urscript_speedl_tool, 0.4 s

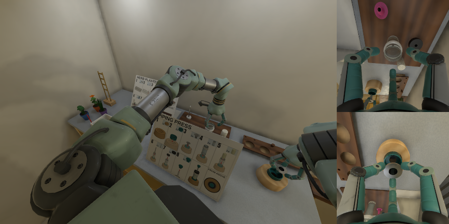R 524 555 251, 0 100 0, -80 0 -60, 41, tips 0 -28 147, 25 15 147, -26 14 146. L 266 522 519, 0 100 0, -11 0 99, 68, tips 0 42 147, 36 -21 147, -36 -21 147. Base. Head 44 40. Camera 672, 0 65 76, 100 0 0

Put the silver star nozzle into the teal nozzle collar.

speedl(in_tool([0.001, -0.002, 0.029, -0.02, 0.02, 0.00]), a=5) # right
rq_move(207) # right
set_thumb([0.000, 0.000, 0.000]) # right
set_index([0.000, 0.000, 0.000]) # right
set_middle([0.000, 0.000, 0.000]) # right
speedl(in_tool([0.000, 0.000, 0.000, 0.00, 0.00, 0.00]), a=5) # left
rq_move(134) # left
set_thumb([0.000, 0.000, 0.000]) # left
set_index([0.000, 0.000, 0.000]) # left
set_middle([0.000, 0.000, 0.000]) # left
set_base([0.000, 0.000, 0.000])
set_head([0.00, 0.00])
